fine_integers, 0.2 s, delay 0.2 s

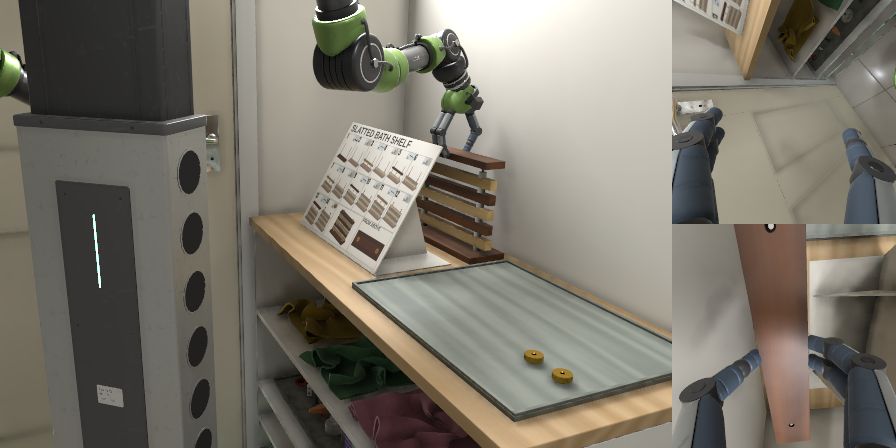R 574 -431 230, -4 3 -100, -67 74 4, 45, tips 0 -31 144, 12 31 146, -12 31 146. L 237 193 118, 75 -13 -64, -63 11 -77, 126, tips 0 75 145, 12 -74 147, -12 -74 147. Base. Camera -929 -583 475, 92 27 -28, 29 -96 2
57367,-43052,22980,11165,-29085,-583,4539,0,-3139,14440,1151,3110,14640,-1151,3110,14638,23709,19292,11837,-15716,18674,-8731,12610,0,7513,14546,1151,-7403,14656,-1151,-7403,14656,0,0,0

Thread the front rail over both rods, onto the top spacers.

57339,-43120,21903,11166,-29083,-584,3076,0,-175,13385,1152,528,13843,-1152,524,13784,23711,19300,11834,-15708,18666,-8737,12610,0,7519,14542,1152,-7410,14652,-1151,-7410,14652,-3,-2,-2
